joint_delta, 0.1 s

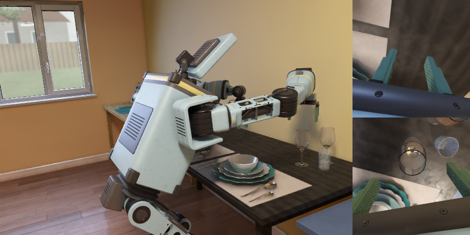R joints 126 20 -76 54 -95 105 4, 658 -197 241, 2 1 -100, 49 -87 0, 110. L joints 132 32 -103 86 -76 78 142, 576 159 147, 0 -11 -99, 100 1 0, 46. Torso joints 359. Base. Camera -453 -1150 566, 41 89 -21, 90 -43 -7

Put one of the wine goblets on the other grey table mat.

R464516493535490470515500 L500501500501500499500500 B500500499
